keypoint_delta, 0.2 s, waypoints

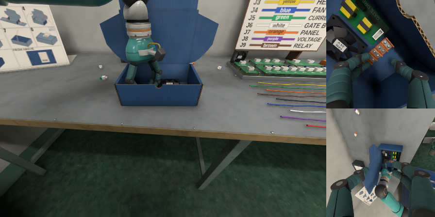R 176 -82 303, -34 88 34, 0 36 -93, 52, tips 0 -35 145, 12 34 147, -12 35 147. L -60 196 330, 0 100 0, -71 0 -70, 45, tips 0 31 146, 12 -30 147, -12 -31 146. Base. Head 0 42. Camera 1024, 0 67 74, 100 0 0

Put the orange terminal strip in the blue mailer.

R500500500500498504500501496t500500500i500500500m500500500 L495502501499500493497500507t500500500i500499500m500498501 B500500500 E500500
